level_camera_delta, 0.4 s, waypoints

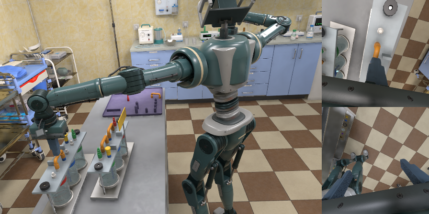R 420 392 1559, 0 100 0, 78 0 63, 110. L -409 522 691, 0 100 0, -100 0 1, 0. Base. Camera 731, -3 46 89, 100 5 0

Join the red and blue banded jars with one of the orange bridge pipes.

R499500500 L500501500500500500528 B500500500
